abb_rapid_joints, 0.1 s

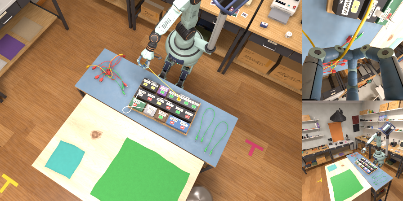R joints 24 -9 139 57 15 -70, 378 -124 170, 55 -6 -83, 83 -8 56, 0, tips 0 -6 132, 5 2 133, -5 2 133. Torso joints 255. Base. Camera 1095 351 1626, -34 -18 -92, -52 85 2
MoveAbsJ [24.0,-8.7,139.2,57.3,15.2,-69.6], vmax, fine, tool0;
g_MoveTo 0.0;
Set_thumb [0.0,-6.5,132.2];
Set_index [5.1,2.0,133.0];
Set_middle [-4.8,2.2,132.8];
Set_torso [255.3];
Set_base [0.0,0.0,0.0];

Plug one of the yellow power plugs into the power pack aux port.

MoveAbsJ [25.1,-7.7,138.9,60.2,15.8,-73.7], vmax, fine, tool0;
g_MoveTo 28.7;
Set_thumb [0.0,15.1,112.5];
Set_index [-23.4,-13.4,98.5];
Set_middle [22.9,-13.3,99.2];
Set_base [0.1,0.0,0.0];
